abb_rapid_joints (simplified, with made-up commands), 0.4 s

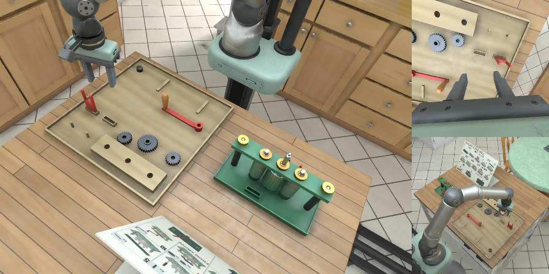R joints 7 31 -15 88 8 62 -44, 574 -168 174, 0 0 -100, 34 -94 0, 51. Torso joints 537. Base. Camera 924 331 718, -54 -25 -81, -54 84 10
MoveAbsJ [7.1,31.3,-14.7,87.8,8.4,62.1,-43.8], v10, fine, tool0;
g_MoveTo 51.2;
Set_torso [536.5];
Set_base [0.0,0.0,0.0];

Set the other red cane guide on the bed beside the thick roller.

MoveAbsJ [11.1,39.4,-18.1,81.2,12.7,61.2,-32.8], v200, fine, tool0;
